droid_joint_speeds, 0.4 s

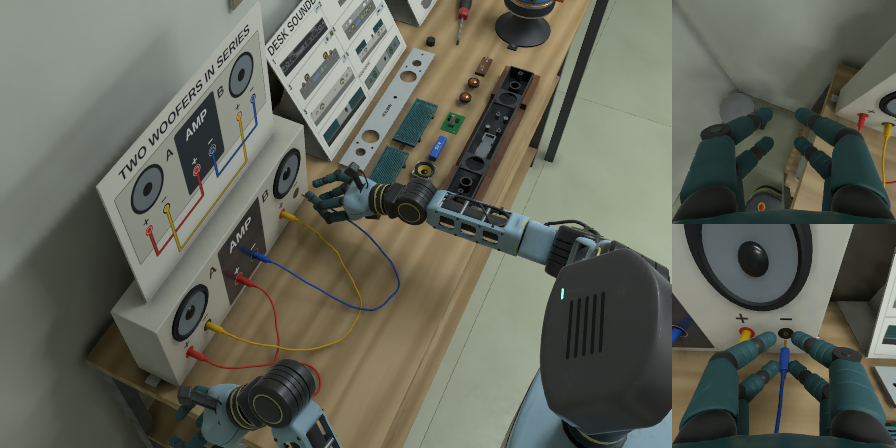R joints 10 40 -11 81 49 -19 81, 638 -397 76, 91 8 -40, 9 -100 0, 14, tips 19 -15 131, 19 15 131, -19 12 130, -19 -12 131. L joints 19 -7 -23 114 150 102 -56, 533 153 197, 61 28 -74, 42 -91 0, 22, tips 19 19 131, 19 -20 131, -19 -19 131, -19 19 131. Torso joints 729. Base. Camera 142 387 1266, 29 -50 -81, -87 -49 -1

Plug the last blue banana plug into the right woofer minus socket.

[0.15, 0.03, -0.14, -0.14, 0.20, 0.04, -0.14, 0.87, 0.000, 0.000, 0.000, 0.000, 0.000, 0.000, 0.000, 0.000, 0.000, 0.000, 0.000, 0.000, 0.00, 0.00, 0.00, 0.00, 0.00, 0.00, 0.00, 0.81, 0.000, 0.000, 0.000, 0.000, 0.000, 0.000, 0.000, 0.000, 0.000, 0.000, 0.000, 0.000, 0.000, 0.000, 0.000, 0.000]
